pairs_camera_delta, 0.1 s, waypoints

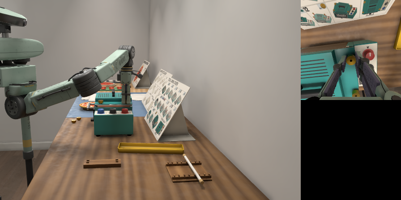R -126 -3 1515, -2 98 20, 0 20 -98, 24. Base. Camera 473, 2 -98 -20

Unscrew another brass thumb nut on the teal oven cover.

position x=+0 y=-2 z=-1 rotation rx=+0.7 ry=-30.4 rz=-6.1 grip=-9 | base forward=+0 left=+0 turn_left=+0.0
